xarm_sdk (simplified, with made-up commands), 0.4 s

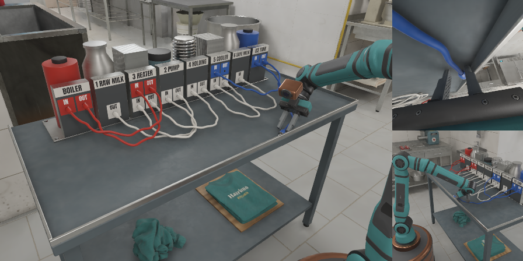R 557 75 16, -42 57 -70, -81 -58 1, 28. Camera -304 639 568, 84 -21 -51, -23 -97 2
arm.set_servo_cartesian([557.0, 74.8, 15.7, 179.4, 45.3, -54.9])
arm.set_gripper_position(214)

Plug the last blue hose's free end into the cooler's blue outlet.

arm.set_servo_cartesian([558.3, 67.6, 48.8, 178.7, 45.0, -54.8])
